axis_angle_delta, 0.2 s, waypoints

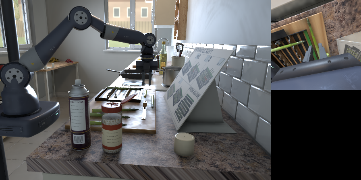R 613 239 71, 0 -1 -100, 100 0 0, 22. Base. Camera 652 -812 285, -9 97 -23, 100 10 1

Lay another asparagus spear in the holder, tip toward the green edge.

position: -0.2 4.1 -0.9; rotation: 0.61 -0.22 0.76 0.1
base: 0.0 0.0 0.0
